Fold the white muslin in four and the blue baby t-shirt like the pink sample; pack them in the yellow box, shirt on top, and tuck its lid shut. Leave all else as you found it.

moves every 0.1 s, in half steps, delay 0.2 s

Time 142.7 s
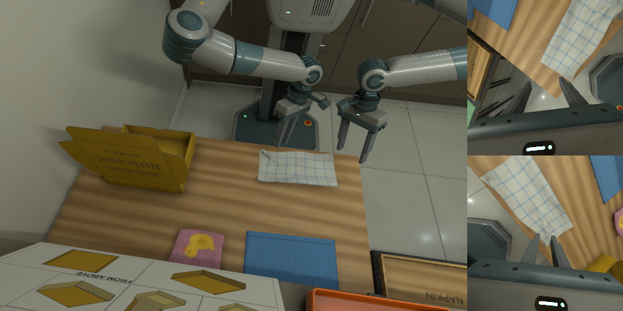C559 R545693379484595474422472444032e475601394 L599685363508595471439528574082e674592386

R535498471510540487500 L526486446512458511500
R532498472508540486503 L527486448513458510508
R531496474509540484500 L524488449513458510500
R528498475509542484500 L523488451513460510508
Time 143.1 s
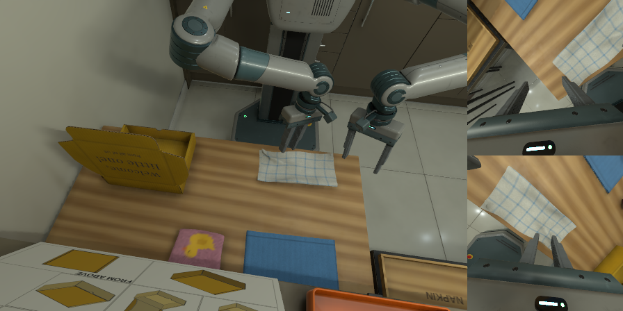C559 R550693374486598484409481462035e479603393 L604683353508598480422518560097e678592387

R527496476511542485500 L521488454513460510500e502502501
R526498478510540487503 L519488458513460510508e500502500
R522498481510540487500 L516490463511458509500e497502498
R520498484510540487500 L516490468511458509507
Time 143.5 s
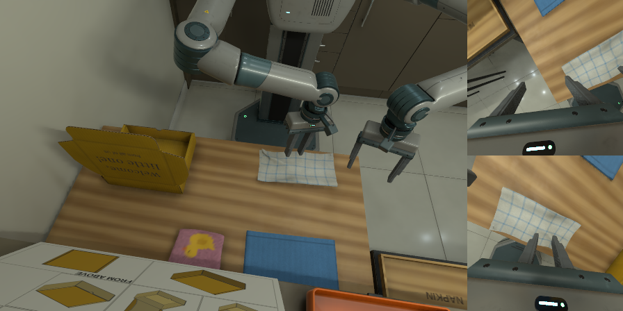C559 R555692369491599492402490484038e480606393 L608681345505599490409509541113e678592388

R515496486510542487500 L512492475511458509500
R511498488508540486500 L509492480511462509500
R506498494506528490500 L505494487508472507500
R503498499
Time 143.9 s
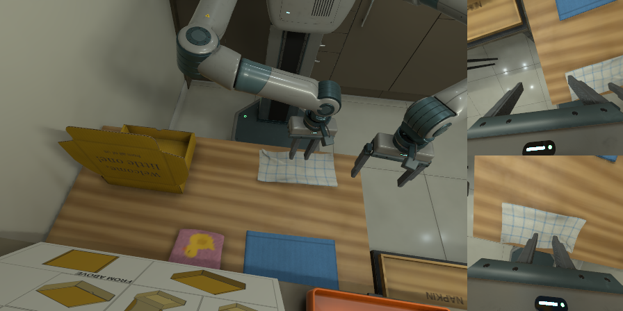C559 R558692366497600499400497507038e481609393 L610680340502600498402502519120e678593388

hold
hold
L499498502500500500500
hold
L498498503
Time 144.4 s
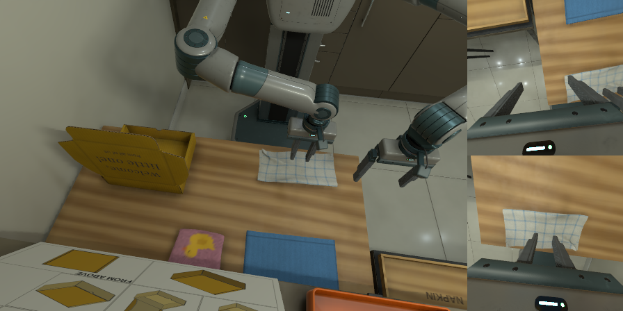C559 R559692366500600501401500513038e480610393 L611680339500600500401500512120e679594388

hold
hold
hold
hold
R498508503
